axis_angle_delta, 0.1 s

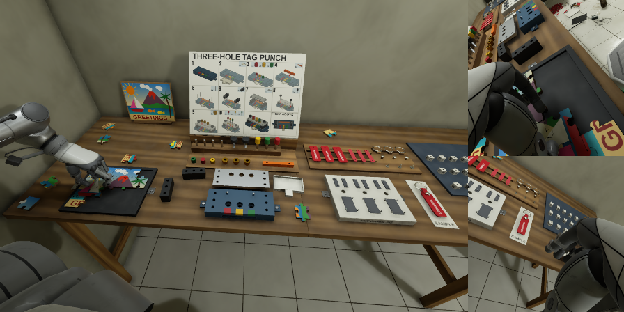R 479 -427 1049, 0 0 -100, 99 14 0, 104, tips 9 -10 133, 25 112 135, 7 113 135, -11 113 131. L 308 632 867, -5 -3 -100, -47 88 -1, 26, tips 15 -21 122, 17 -80 124, 7 -47 79, -11 -43 71. Base. Head 28 42. Camera 126 40 1384, 66 35 -67, 47 -88 0

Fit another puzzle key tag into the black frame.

right position: 0.0 0.0 0.0; rotation: 0.89 0.46 0.04 0.1
left position: 0.0 0.0 1.8; gripper: 3.0; thumb: -0.1 0.3 0.0; index: -0.1 -0.3 0.0; middle: 0.0 0.0 0.1; ring: 0.0 0.0 0.1
